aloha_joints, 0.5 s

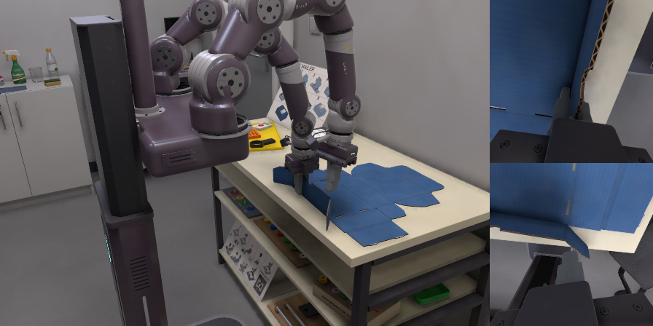R joints -4 36 35 100 8 16 -21, 374 -160 119, -10 3 -99, 28 -96 -6, 0. L joints -28 48 54 62 -13 18 -53, 395 29 19, 1 7 -100, -100 6 -1, 7. Torso joints 789. Base. Camera -245 -1011 635, 37 84 -39, 91 -41 -4
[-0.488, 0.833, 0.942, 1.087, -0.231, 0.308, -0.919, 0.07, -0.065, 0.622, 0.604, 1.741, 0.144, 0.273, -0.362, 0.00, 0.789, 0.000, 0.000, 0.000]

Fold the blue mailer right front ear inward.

[-0.491, 0.827, 0.953, 1.091, -0.229, 0.304, -0.865, 0.00, -0.091, 0.708, 0.615, 1.742, 0.066, 0.274, 0.023, 0.00, 0.789, 0.000, 0.000, 0.000]
